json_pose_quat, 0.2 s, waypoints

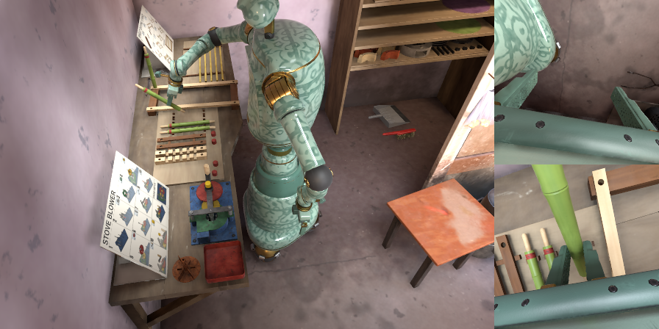R 515 -267 922, 39 -6 -92, -9 -100 3, 21. L -22 361 636, 6 -4 -100, 8 100 -4, 110. Base. Camera 290 1253 2020, -7 -68 -73, -99 14 -4
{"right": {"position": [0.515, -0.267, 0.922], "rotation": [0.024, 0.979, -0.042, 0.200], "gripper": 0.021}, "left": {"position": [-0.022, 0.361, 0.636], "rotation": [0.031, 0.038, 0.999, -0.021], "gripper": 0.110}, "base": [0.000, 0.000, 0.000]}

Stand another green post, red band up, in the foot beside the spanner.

{"right": {"position": [0.537, -0.274, 0.931], "rotation": [0.024, 0.959, -0.047, 0.278], "gripper": 0.000}}
